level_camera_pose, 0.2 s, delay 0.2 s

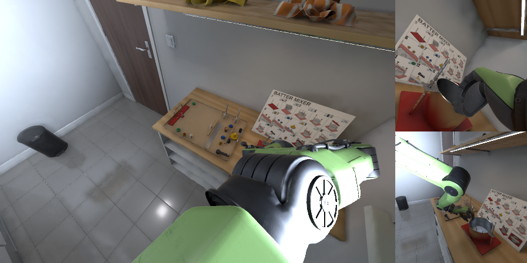R 410 632 336, 51 84 17, 80 -54 26, 23, tips 15 28 124, 23 66 125, 6 67 125, -10 40 66. Base. Head -41 53. Camera 762, 0 80 61, 100 0 0
R602658334551584517580446526023t500500500i500500500m500500500r500500500 B500500500 E500500

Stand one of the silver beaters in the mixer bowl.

R603655334551585516580447526024i500501500m500501500r500500499
